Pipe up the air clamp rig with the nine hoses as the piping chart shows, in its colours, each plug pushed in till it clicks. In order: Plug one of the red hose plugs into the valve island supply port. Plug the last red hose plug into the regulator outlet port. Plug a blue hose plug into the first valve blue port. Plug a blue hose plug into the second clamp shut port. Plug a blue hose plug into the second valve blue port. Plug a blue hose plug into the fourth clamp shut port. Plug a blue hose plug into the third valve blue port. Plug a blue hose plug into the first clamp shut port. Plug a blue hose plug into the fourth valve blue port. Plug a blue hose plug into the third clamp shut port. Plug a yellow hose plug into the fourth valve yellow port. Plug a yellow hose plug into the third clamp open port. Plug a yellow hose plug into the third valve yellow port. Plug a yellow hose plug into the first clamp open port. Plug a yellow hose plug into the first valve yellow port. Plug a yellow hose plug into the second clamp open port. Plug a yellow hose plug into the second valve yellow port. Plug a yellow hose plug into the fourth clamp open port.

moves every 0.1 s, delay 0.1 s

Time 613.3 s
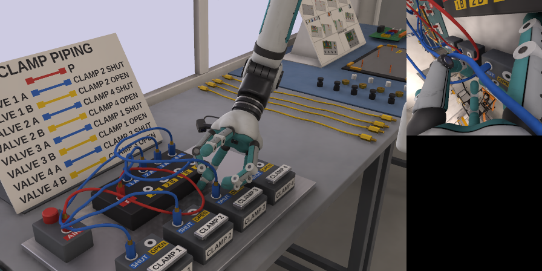C527 R505619434462562431592530477018t500483632i609466633m510514633r490514632l387463629e560485459

R500498503i512492486
R501489505501501502500i512492486
R504479508501501503500i512492485
R508473512i510491487
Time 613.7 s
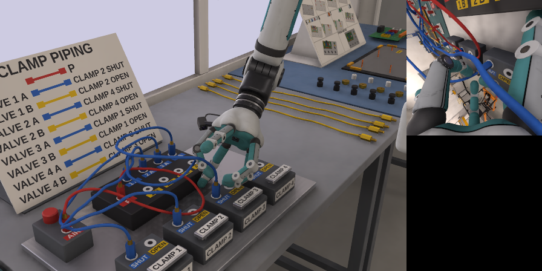C527 R506615434461561431592530475018t500483633i612466631m510514633r490514632l387463629e562482459

R510470515t500498500i510491487m501501500r498502500
R512465518502500502500t500495500i507491489m503504500r496504500
R515460518t500491500i507494490m505507500r495507500
R514454513502498500500t500491500i503498495m506508500r495507500
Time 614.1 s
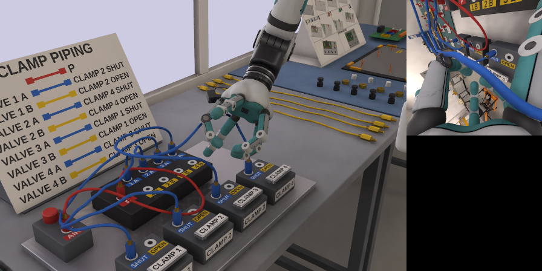C527 R511601442459561432591532474027t500478633i618458622m512517632r487517632l387463629e573471458

R510449508503497499500i503500496
R506448504506491494500i502501498
R504452502510485488500i498504503m501501500
R502464501511480482500i497504504
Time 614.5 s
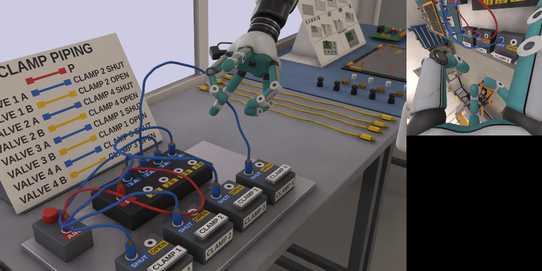C527 R514579444474570434596526489040t500472633i617459624m516523633r484522632l387463629e586459447

R502475502510478478500i497504504
R505475507513478484500
R512472511516478493500
R521481517515474499500i503499497
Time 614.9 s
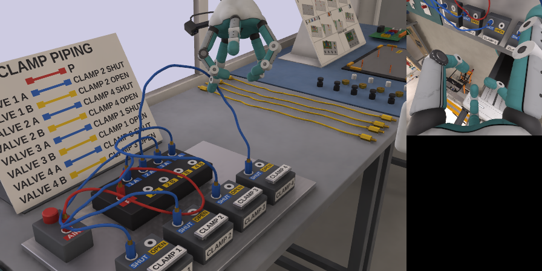C527 R517568447510585448597502524040t500472633i611464631m516523633r484522632l387463629e586457441

R527496523511470502500
R528507526507469503500
R528512527505469502500t500502500i502499498m499499500r501499500
R529514527505468502500t500506500m497496500r503496500
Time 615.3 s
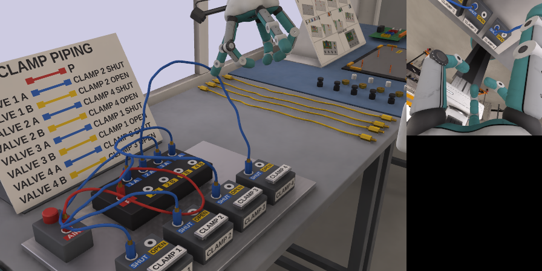C527 R529570459526591468576501564040t500472633i612464630m516523633r484522632l387463629e589456440

R530514526504468503500t500509500i501500499m495493500r505493500
R530514526503468504500t500502500m499498500r501499500
R530514526503468505500t500503498i499500500m498497498r502497498l502501502
R529514526503468505500t500501500i501500499m499499500r501499500l500501500
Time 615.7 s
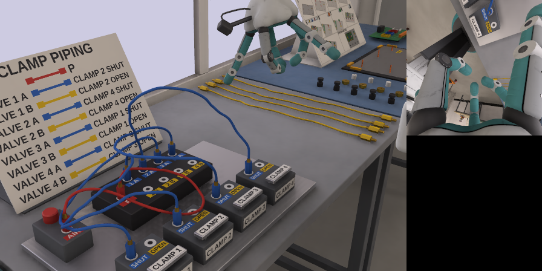C527 R542576471531594487537501593029t500478632i611464631m513518632r487518632l387463629e592454440

R530514526502468504500t500504500i502499498m497496500r502496500l500500499
R530514526502468505500r502497501l499499499
R530515526501469505500t500501500m499499500r500499500
R530514526500469505500t500505497i500500499m497496497r503496497l502501502
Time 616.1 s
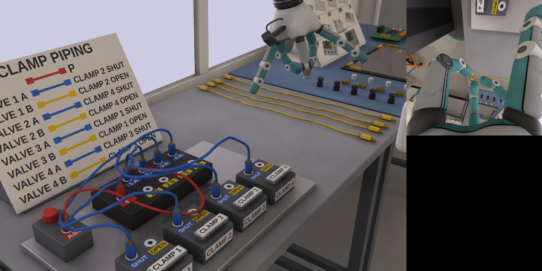C527 R554583483526596503489500599021t500481632i611464631m511515632r489515632l386463628e598452440

R529514526500469505500t500499500i502500498m500499500r501500500l501500501
R529514526499469505500t500503498i501500499m498497498r502497498l503501502
R530514526498468504500t500499502i504499496m500501502r499501502l499500499
R530514526498468504500t500501500i503499497m499499500r500499500
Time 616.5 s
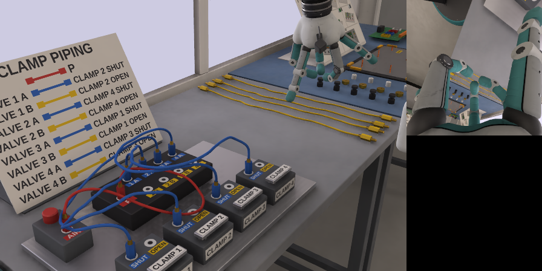C527 R566590496516598511444500583017t500483631i609465633m509513631r490513631l389464631e604451442

R530514526498469504500t500504498i501500499m497497498r502497498l503501503
R528513525497471503500t500500501i502499498m500500501r500500501l499499499
R526513523497472502500m501501501
R525512522497473502500
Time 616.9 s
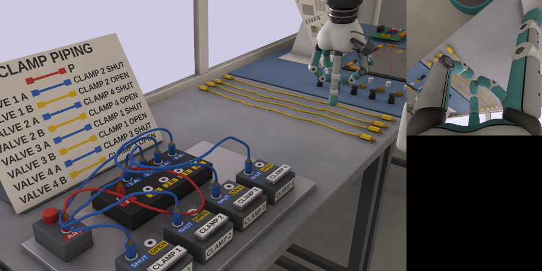C527 R578596507505599511413499549015t500484632i608465633m509513632r491513632l389464630e607452448

R525512522497474502500i504499496
R526512522497473501500
R526514522497471500500
R525516521497470500500i502499498
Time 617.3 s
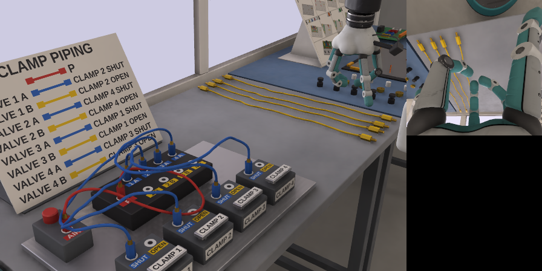C527 R589602517500600506400499509017t500483633i609465633m510514632r490513633l388463629e609456458

R522519520497469499500
R518523516497468499500
R513529511498468499500i504499496
R509533507500468499500
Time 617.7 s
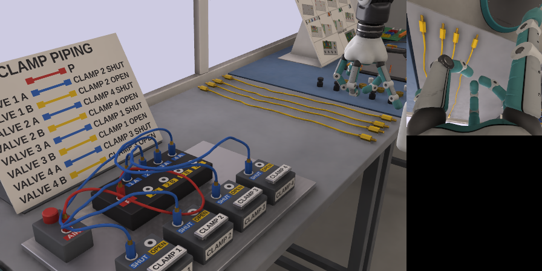C527 R597613524499600501408499462017t500483633i608465633m510514632r490513633l388463629e610463472

R505536503500469499500
R502535500501472500500i502499498
R501527499501479500500
R501517499501486500500
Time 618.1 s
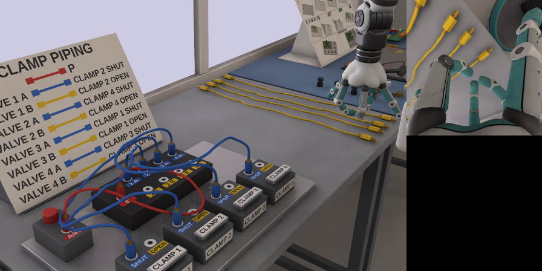C527 R598628525499600500431499428017t500483633i608465634m510514632r490513633l388463629e608473483

R500509498501491500500
R500505498500495500500
hold
hold
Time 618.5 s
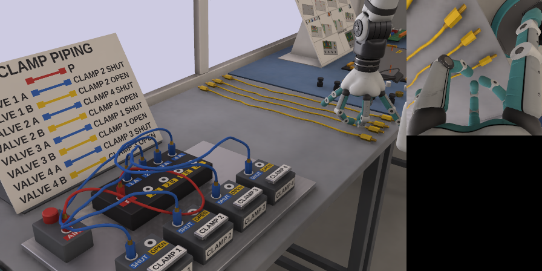C527 R598631525499600500438500422017t500483633i608465634m510514632r490513633l388463629e608475485

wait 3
R500500499
hold
hold
R501505497501501500500
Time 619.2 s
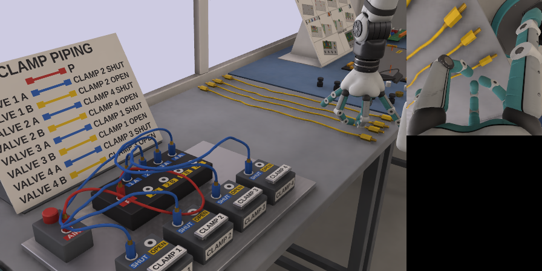C527 R598631525499600500437500422017t500483633i608465634m510514632r490513633l388463629e607475485

R501511496501502500500
R501513496500502499500
R501512497
R501511497500501500500
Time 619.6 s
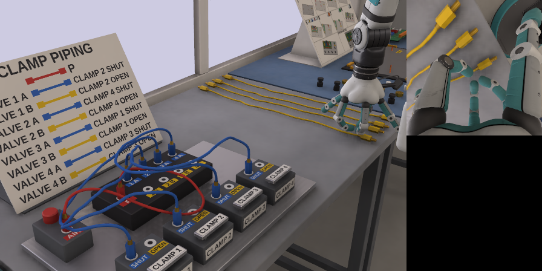C527 R598637524500600500436500424017t500483633i608465634m510514632r490513633l388463629e606479489

R501509498
R501507498
R500505499
R499503499
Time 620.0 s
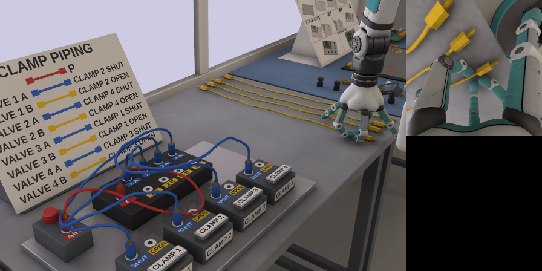C527 R598640523500600500435500424017t500483633i608465634m510514632r490513633l388463629e606481491

R500502499
R501501499
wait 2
Rt500503500i505499495m498497500r502497500
Rt500505500m497496500r503496500
hold
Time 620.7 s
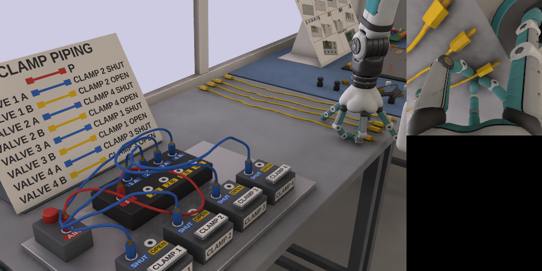C527 R598641523500600501435500424015t500485632i608465634m509512632r491512632l388463629e606482491

Rt500505500m497496500r503496500
Rt500505500m497496500r503496500
Rt500505500
Rt500505500m500501500r504496500
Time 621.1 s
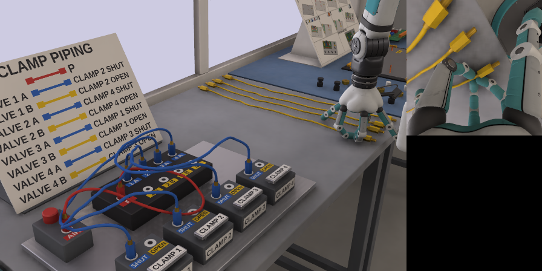C527 R598641523500600501435500424005t500490633i608465633m506509633r493508633l388463629e606482491

Rt500500499m500501500r504495501
Rt500503498i504498496m498497498r503498498l500501500
Rt500507494i502499498m495492495r505495494l504502504
Rt500512490i499500501m493490492r507493491l506502505
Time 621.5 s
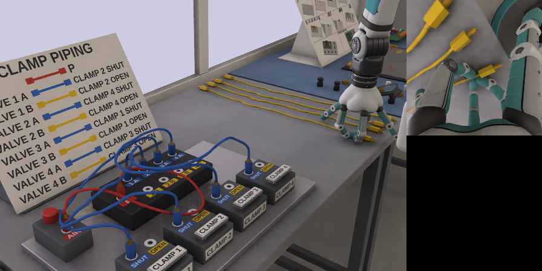C527 R598641523500600501435500424004t500490634i609465633m507509633r494507634l388463629e606482491

Rt500512490i495501504m493491492r507492491l506502505
R501499498i494502504l506502505
R501496498i494502504l506502505
R501492499t500510493i495502504m495493494r506493494l506502505
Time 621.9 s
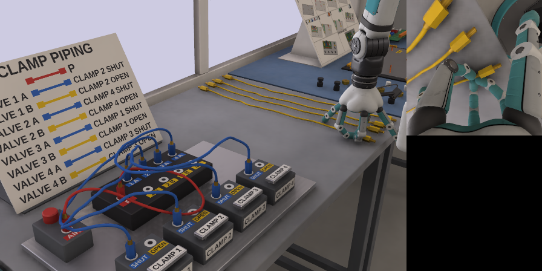C527 R598641523500600501435500424002t500492633i603466638m505508632r494507633l394466635e606481491

R501489499t500507495i494502504m497495496r505495496l506502504
R500488499t500505496i494502504m497496497r504496496l506502504
R500489499i497501502r504496496l507502504
R500490500i497501501l507502504
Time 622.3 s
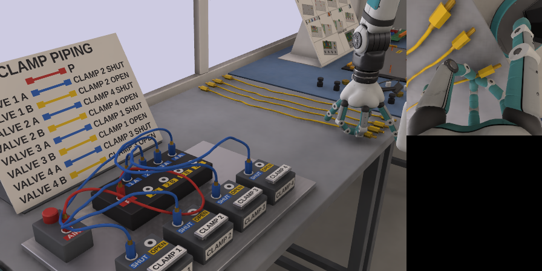C527 R598636523500600501435500424003t500491633i597469642m505508633r494507633l401468640e606478488

R501492499i498501501l506502504
R501495499l505502503
Ri497501502
Rl501500500
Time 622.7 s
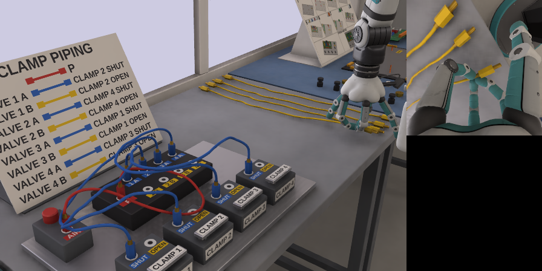C527 R598634523500600501435500424003t500491633i594469643m505508633r494507633l408470644e607476486

Rl501500500
Ri499500500l501500500
R499493497500502500500l502501501
R497483495500505500500
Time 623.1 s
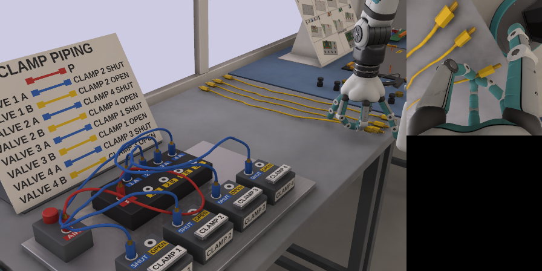C527 R598633523500600500435500424003t500491633i591470645m505508633r494507633l410471645e607475486

R493471490500509500500i499501500
R488460486500513500500i498501501
R484455481500515501500t500506495i498501501m497495496
R481456477500515501500t500508494m496494495r505495494
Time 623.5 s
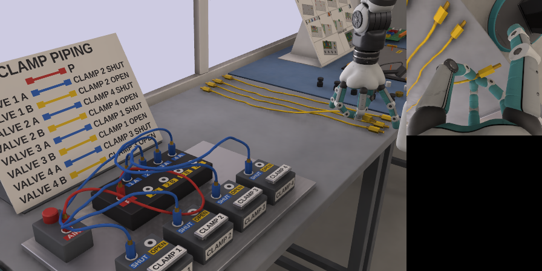C527 R593619518500600501424501436003t500491633i590471645m505508633r494507633l411471645e607464472

R478458475500515501500t500509493m496493494r506494494
R477460474501515501500r506493493
R476461473501516501500t500510491m495492493r507492492
R476461472500516501500t500511490m494491492
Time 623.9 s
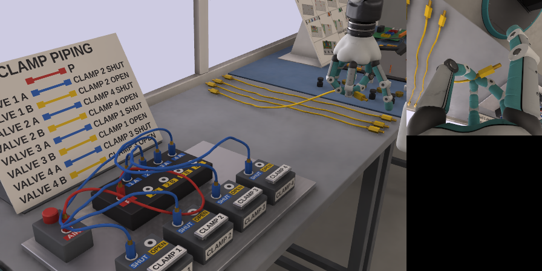C527 R584601507499600503411500455002t500492633i590471645m505508633r494507633l411471645e609453451

R476461472500515501500
R476461473501515501500t500511491
R476461473501515501500
R476461472500516501500
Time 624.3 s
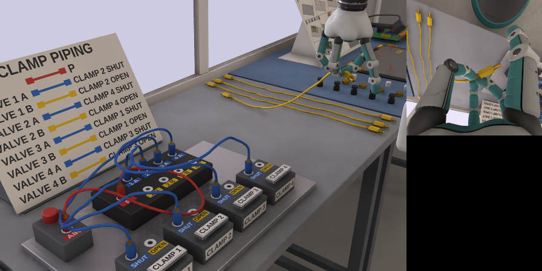C527 R573584495499600505402500478002t500492633i590471645m505508632r494507633l411471645e616448431

R476461473500516500500
R476461474501515500500
R475464473502516500500
R474469472503519500500
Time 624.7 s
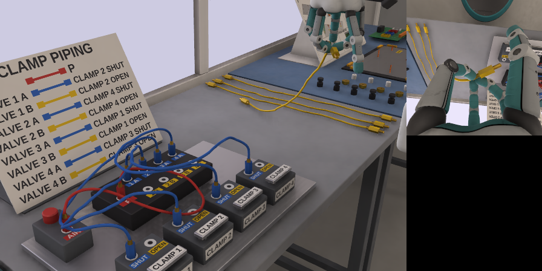C527 R562567482501600508400500502002t500492633i590471645m505508632r494507633l411471645e626447420

R477489476505522500500
R484520485509522498500
R491542493510520497500
R497551499510518496500
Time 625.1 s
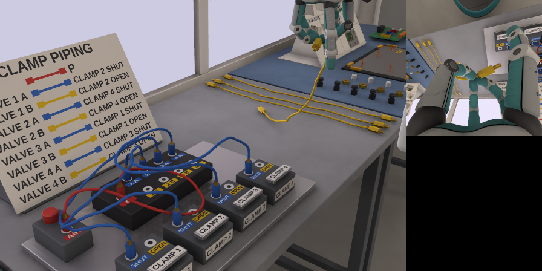C527 R554568473507598518406500534002t500492633i590471645m505508632r494507633l411471645e620447424

R500552501509516496500
R500553501509514496500
R500552500508513496500
R500550499506510497500
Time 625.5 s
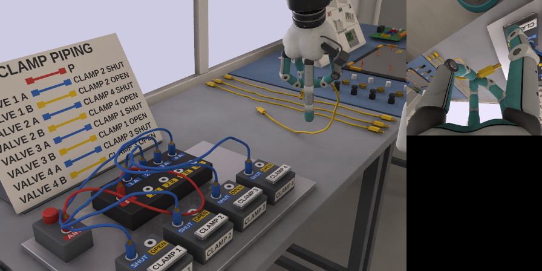C527 R554591474520594529417501555002t500492633i590471645m505508632r494507633l411471645e595452434

R500547499504506498500
R500544498502503499500
R500537498
R500527498
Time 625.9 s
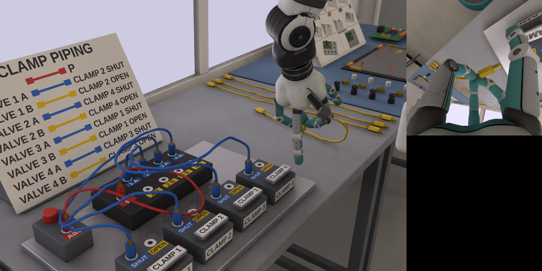C527 R553612473526591532422501562002t500492633i590471645m505508632r494507633l411471645e575463440

R500517498500500501500
R501510499t500509492i499500500m495492493r506493493
R501505500t500506495m497495496r504495496l501500500
Rt500505496m497496497r504496496
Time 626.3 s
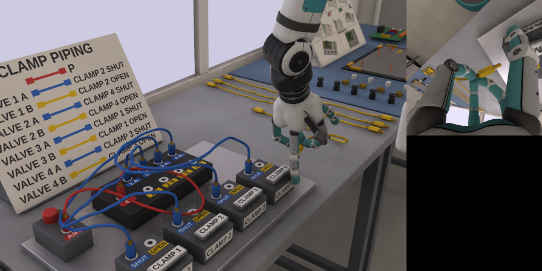C527 R553620472526591532422500562002t500492633i589471645m505508632r494507633l411471645e570467441

hold
Rl499500500
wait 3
R502500501
hold
